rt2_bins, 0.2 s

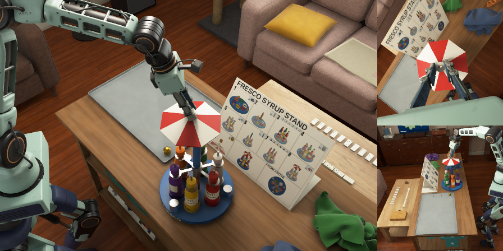R 562 -14 406, 34 -7 -94, -22 -98 -1, 26. Base. Camera 376 -715 1184, 16 63 -76, 97 -26 -1

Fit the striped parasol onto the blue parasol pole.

0 134 110 120 127 128 117 255 128 128 128
